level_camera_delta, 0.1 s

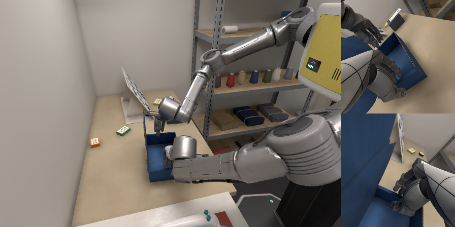R -71 583 790, -17 98 -3, -9 2 100, 25, tips 15 30 134, 25 71 135, 7 71 135, -11 72 131. L 4 615 571, -16 99 -2, 20 1 -98, 23, tips 15 -29 134, 25 -72 136, 6 -65 131, -12 -73 131. Base. Camera 700, 0 51 86, 100 0 0

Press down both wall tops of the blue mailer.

R499501500500500500499t500500499i499499500m500500500r500501500 L501509498499500499505t500500500i500500500m501490506r500500500 B500500500
